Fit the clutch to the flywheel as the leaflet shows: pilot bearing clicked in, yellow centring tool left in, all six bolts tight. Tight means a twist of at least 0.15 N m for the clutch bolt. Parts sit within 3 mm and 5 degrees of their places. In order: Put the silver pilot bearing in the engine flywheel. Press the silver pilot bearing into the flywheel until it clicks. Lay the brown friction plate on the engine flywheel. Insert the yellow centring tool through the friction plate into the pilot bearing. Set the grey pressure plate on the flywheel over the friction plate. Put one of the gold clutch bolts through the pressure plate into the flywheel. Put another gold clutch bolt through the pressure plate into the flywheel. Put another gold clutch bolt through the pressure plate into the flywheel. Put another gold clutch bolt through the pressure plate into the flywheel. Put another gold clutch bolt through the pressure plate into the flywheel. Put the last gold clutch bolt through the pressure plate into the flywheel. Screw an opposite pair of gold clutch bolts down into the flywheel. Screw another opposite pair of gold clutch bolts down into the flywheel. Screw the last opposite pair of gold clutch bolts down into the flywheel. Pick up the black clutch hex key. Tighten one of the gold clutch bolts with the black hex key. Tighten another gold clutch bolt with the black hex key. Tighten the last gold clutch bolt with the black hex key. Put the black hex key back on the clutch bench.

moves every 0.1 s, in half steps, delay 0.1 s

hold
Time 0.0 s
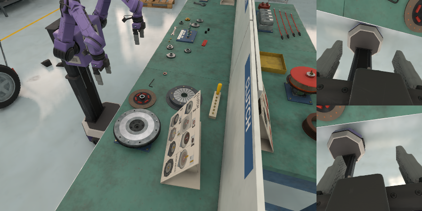C546 R421658457500600500476500403094e377584526 L464652553500600500475500403094e412587618

Re491494494
Re479488483
Re469484475
hold
hold
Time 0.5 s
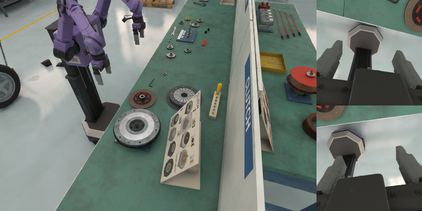C546 R421658457500600500476500403094e374582523 L464652553500600500475500403094e412587618

hold
hold
B503500503
B512500516
B526501533
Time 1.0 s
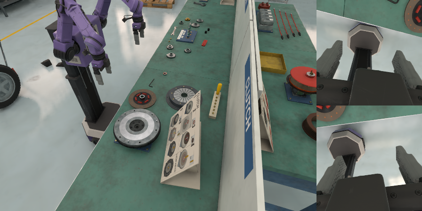C546 R422658457500600500476500403094e374581522 L464652553500600500476500403094e412587618

R510502501 L508504502 B535501546
R518504503 B536501545
L509504504 B527501535
B513500518
R479494499 L481490498
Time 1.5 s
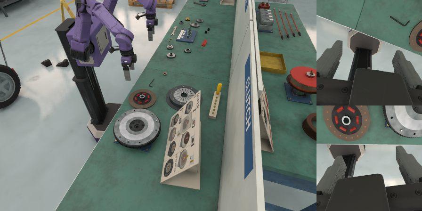C546 R457659467499600500490500400094e396582524 L485653568499600500490500401094e421587624

hold
hold
hold
R514504502
hold
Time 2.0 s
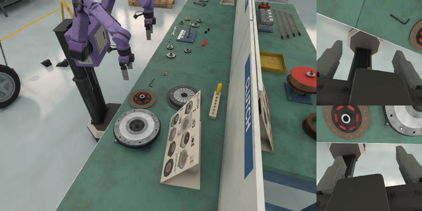C546 R454658466500600500490500400094e397581524 L482652567500600500490500401094e421587624

hold
hold
hold
hold
hold
